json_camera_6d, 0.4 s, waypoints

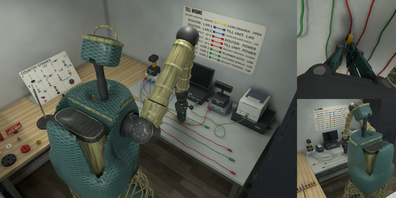R 241 142 1800, 8 79 61, -65 51 -57, 11. Base. Camera 1314, -3 -76 -65
{"arm": {"position": [0.241, 0.142, 1.800], "rotation": [0.757, 0.351, -0.551, -0.648, 0.509, -0.566], "gripper": 0.011}, "base": [0.000, 0.000, 0.000]}

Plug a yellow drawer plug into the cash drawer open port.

{"arm": {"position": [0.276, 0.124, 1.743], "rotation": [0.758, 0.350, -0.551, -0.647, 0.509, -0.567], "gripper": 0.000}, "base": [0.000, 0.000, -0.001]}
